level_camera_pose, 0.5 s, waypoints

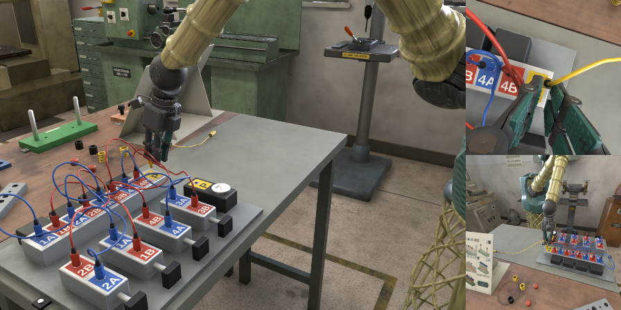R -205 434 949, -23 96 13, 54 2 84, 14. Camera 548, 0 42 91, 100 1 0
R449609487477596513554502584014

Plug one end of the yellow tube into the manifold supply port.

R447609484477596512554502584007
